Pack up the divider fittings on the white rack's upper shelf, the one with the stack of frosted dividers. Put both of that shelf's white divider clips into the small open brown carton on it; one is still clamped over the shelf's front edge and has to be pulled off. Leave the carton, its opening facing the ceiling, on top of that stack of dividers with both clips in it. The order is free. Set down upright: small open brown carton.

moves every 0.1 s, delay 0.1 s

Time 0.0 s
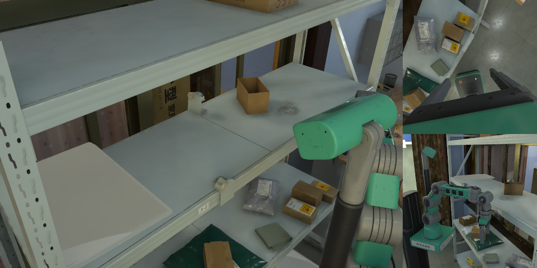C532 R642718542500600500600500500110e619649451

hold
R500497500
R500490500e500491500
R500482500e500482500
R500475500e500477500
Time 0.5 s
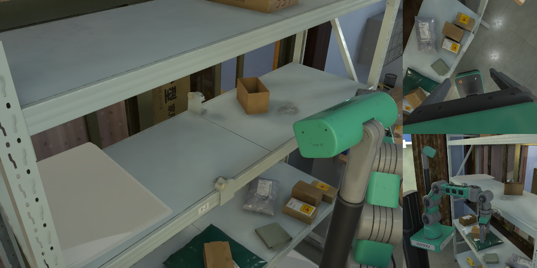C532 R642714542500600500600500500110e619645451

R500474500e500478500
R500475500e500478500
R500478500e500478500
R500483500e500478500
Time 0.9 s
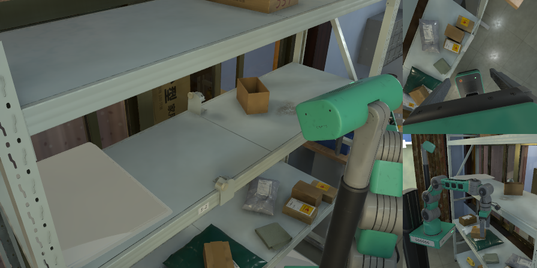C532 R642703542500600500600500500110e619636451

R500491500e500485500
hold
hold
hold
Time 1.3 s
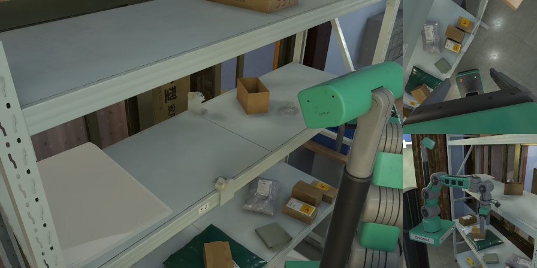C532 R642702542500600500600500500110e619632451

hold
hold
R497491497502501500500
R493482494505501500500
R487469489509502499500
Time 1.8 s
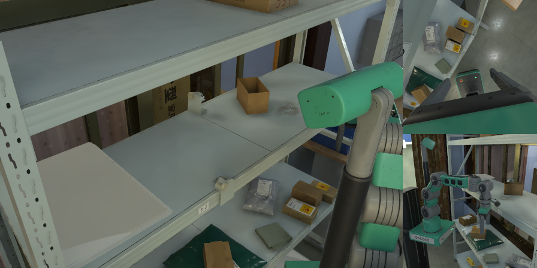C532 R640697540500600505600500499110e619631448

R483460486511502499500
R480453484512502500500
R480451483512503500500
R480452483513503500500
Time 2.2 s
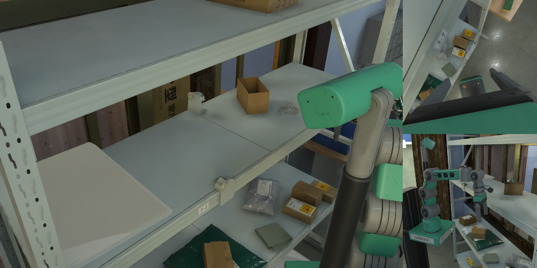C532 R633681534502598520600499495110e614625431

R478453484513502500500
R472454486514501500500
R467457490515501500500
R459464496516499500500
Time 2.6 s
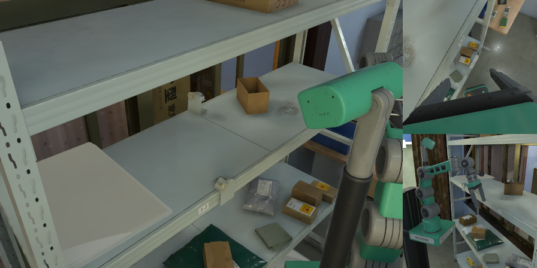C532 R621660528503591542600500493110e610624413

R453471502517497501500
R448481509517495501500
R445488513517494501500
R445495516516494501500
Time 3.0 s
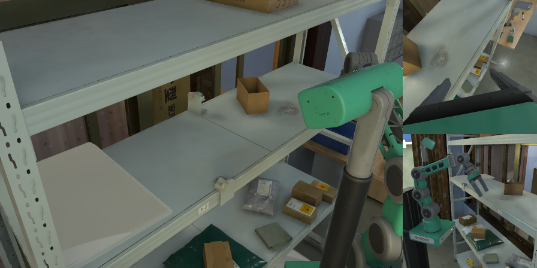C532 R602653531499580560600502499110e613625403

R444497518516493501500
R445499518516493501500
R444499518516493501500
R444499518516493501500
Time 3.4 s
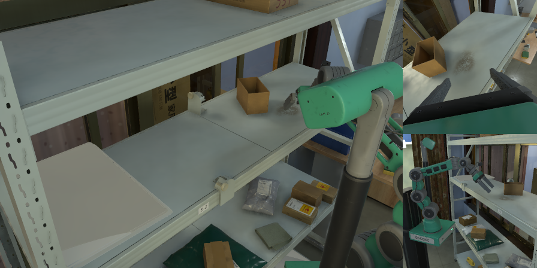C532 R577652539492564577600502509110e618626403

R444498518516492501500
R446499517515492501500
R451498516514493502500
R462499512511495501500
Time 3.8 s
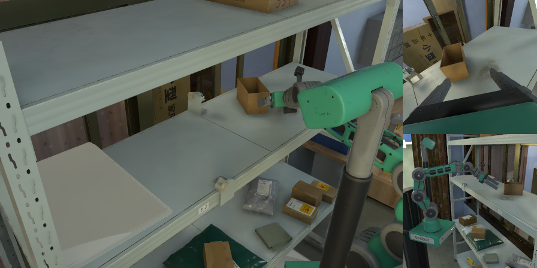C532 R557652545484547586598501518110e618626409

R474499509508497501500
R487500504505498501500
R495500502
hold
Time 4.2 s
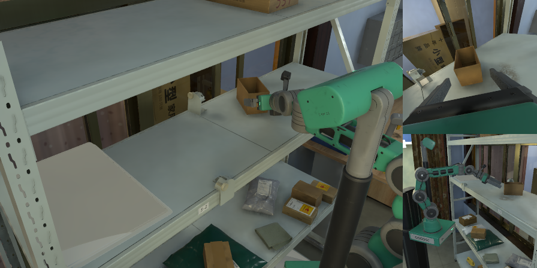C532 R552652547481542589598500521110e617626411

hold
hold
R499502507
R497505514
R496507520
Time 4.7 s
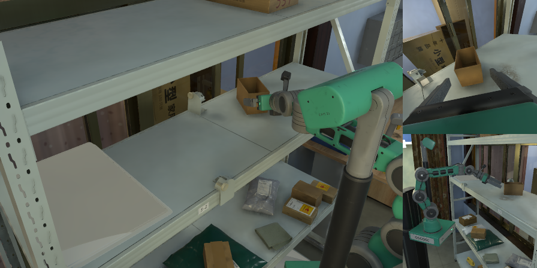C532 R551652548481542589598500521110e615626413

R495507521
R495506522
R495507522
R495507522
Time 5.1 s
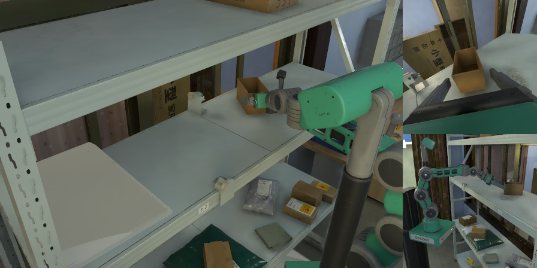C532 R549655558481542589598500521110e610626420

R495506521
R495506518
R497505515
R499502509
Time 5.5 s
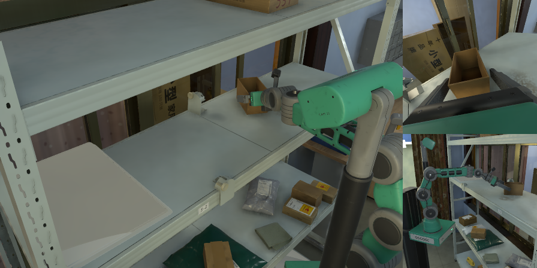C532 R547658565481542589598500521110e606626426

hold
hold
hold
R500500500500500500494
hold
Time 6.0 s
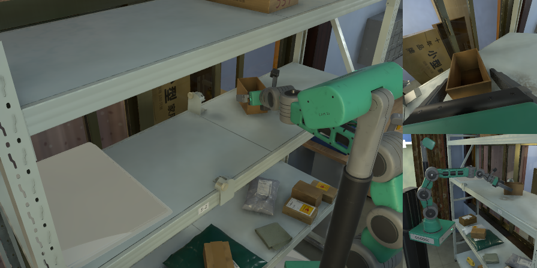C532 R547658567481542589598500521110e605626426

hold
R500500500500500500494
hold
R500500500500500500494
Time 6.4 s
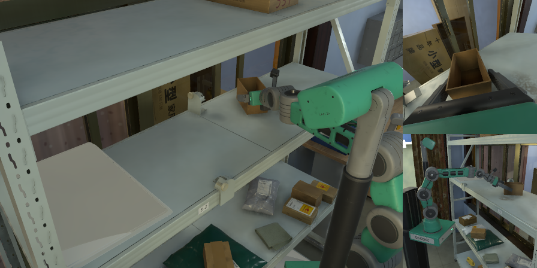C532 R547658567481542589598500521100e605626426

hold
R500500500500500500494
hold
R500500500500500500494
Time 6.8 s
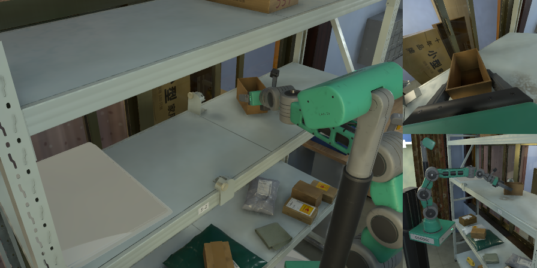C532 R547658567481542589598500521084e605626426

hold
R500500500500500500494
hold
R500500500500500500494
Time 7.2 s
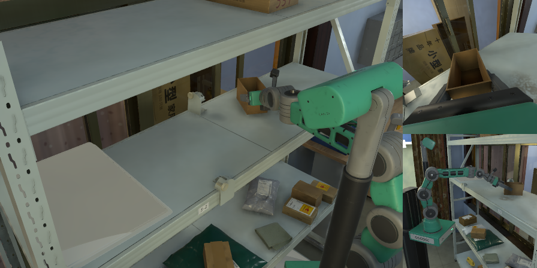C532 R547658567481542589598500521078e605626426

hold
R500500500500499500494
R500495498
R499486494
R495480486
R487481476500499500500
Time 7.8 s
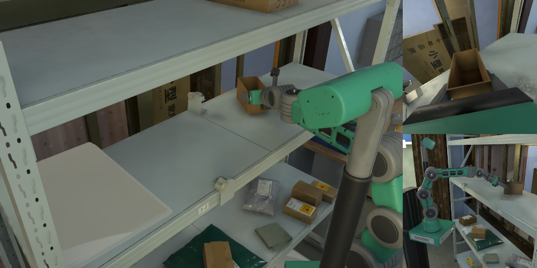C532 R547655565480542589598500521078e606626425

R478487467500497500500
R470494460500496500500
R466498456500495500500
R464500454499494500500
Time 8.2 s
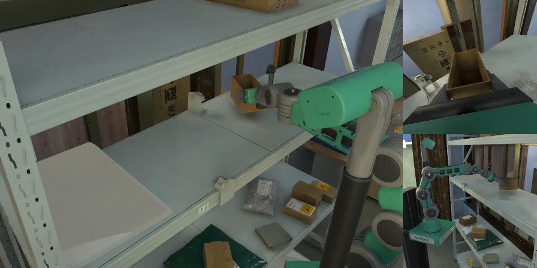C532 R535650549476541588596500526078e610625419

R464501454499493499500
R464500454500493500500
R463500454500492500500
R462500453499490500500
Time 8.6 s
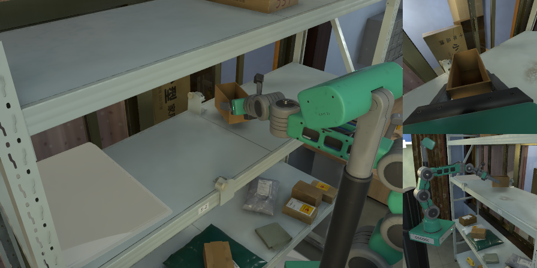C532 R523650532469542585594500534078e614625416

R463500454499489500500
R463500453500489500500
R462500452500488500500
R462500453500487500500
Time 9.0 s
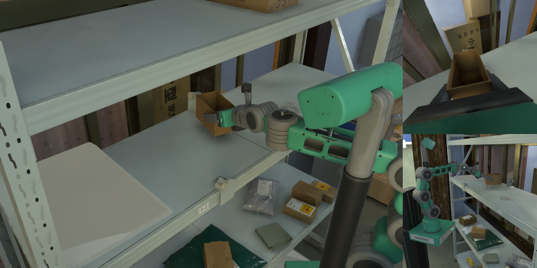C532 R506650511455542579587500549078e616625416

R462500453500486500500
R462500452500486500500
R462500452499485500500
R462499452499484500500
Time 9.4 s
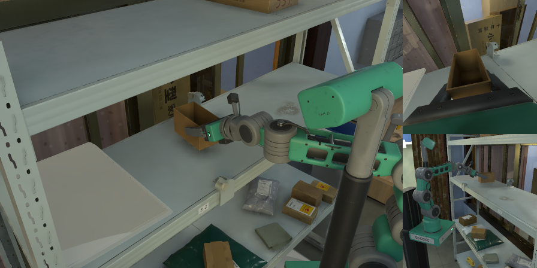C532 R491650491441542569576500565078e616625417

R462499452500483500500
R462500451500483500500
R462500451500483500500
R463500450500482500500
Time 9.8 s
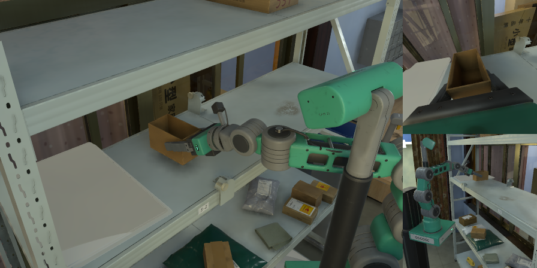C532 R476650471428543554560500580078e614625418

R463499450500481501500
R463500450499480501500
R463499451499480500500
R464499451500480500500
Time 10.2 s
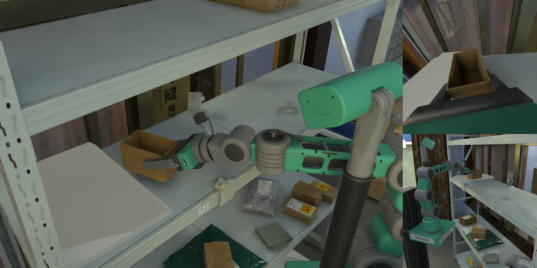C532 R463650454417543536540500592078e610625418

R466499452500480501500
R467500454500480501500
R473499462499483501500
R480499472499487501500
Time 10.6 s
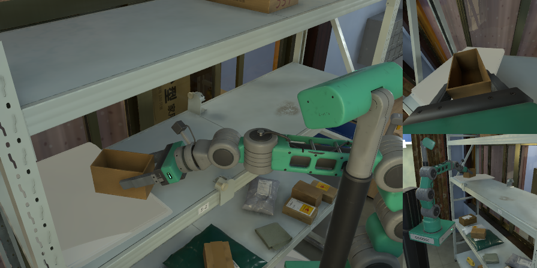C532 R450649434411543514515499599078e602625418

R489499484500492501500
R495499493
R498500498500499500500
R500500500
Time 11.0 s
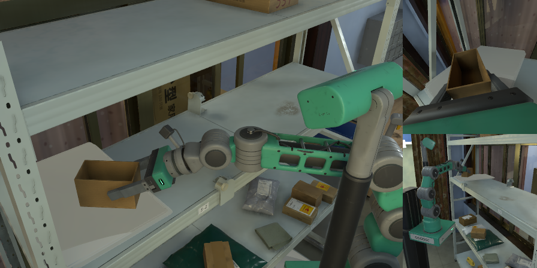C532 R445649428409542505505500600078e600626419

hold
hold
hold
R501507501
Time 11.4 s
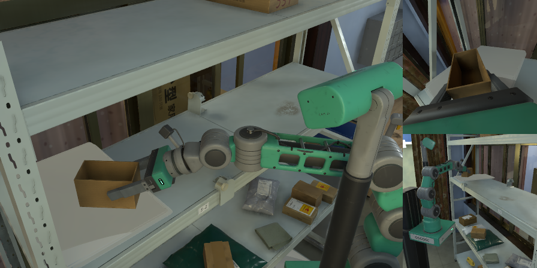C532 R445649428409542505505500600078e600626419

R502513501500500499500
R502514501
R501511500
R500508500
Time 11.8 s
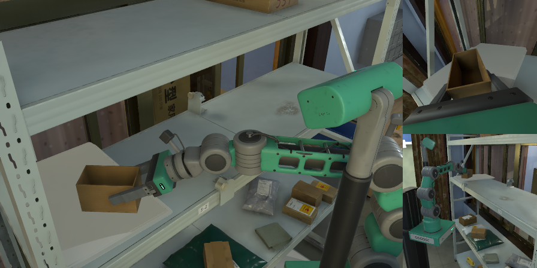C532 R446654429410543505505500600078e600626419

R500505500500500500522
hold
hold
hold
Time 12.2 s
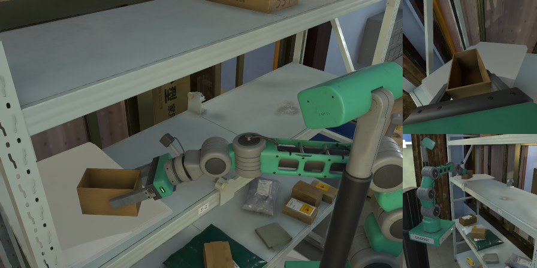C532 R446656429410543505505500600089e600626419

hold
hold
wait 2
R510499500
R522498499
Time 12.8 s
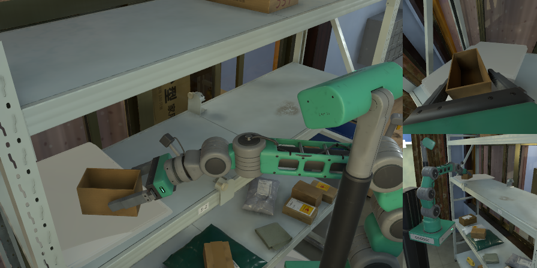C532 R448656429410543505505500600100e601626419

R538495498
R546494498
R545495505500501500500
R538496515499503499494
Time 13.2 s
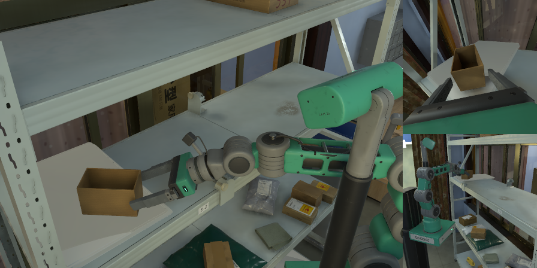C532 R463654429409542505506500600100e618626417

R528498532499505499500
R520498545499506499500
R518499554499508499500
R518498556499508499500
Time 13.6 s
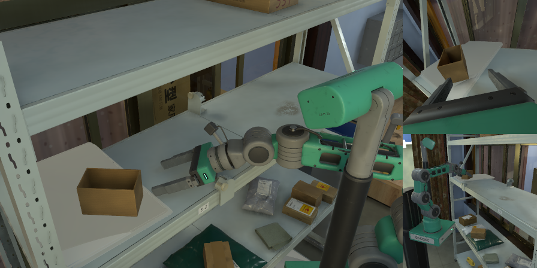C532 R474653448411543513515502599094e624627414

R518499557499508500494
R517499558499509500500
R517499558499509500494
R517499557499508500500
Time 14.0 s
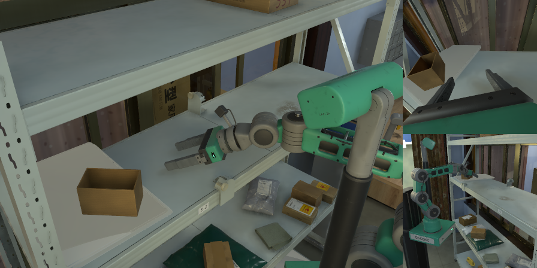C532 R480652468412544521525503597082e622626411

R518499557499508500494
R518499557499509499500
R518498557499509500495
R518499557499509500500
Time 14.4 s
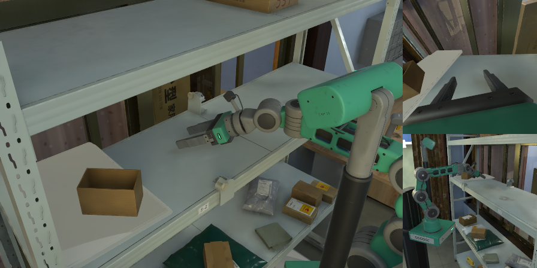C532 R488652494416544531537505593071e616625413

R518499557499508500496
R518499557499508500500
R518499557499508500495
R518499557499509500500
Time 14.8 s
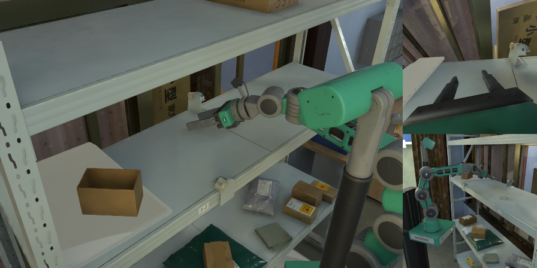C532 R495651517420545539547506588062e609625420

R518498557499509500496
R518499556499509500500
R518499554499508500496
R516499550499507500494
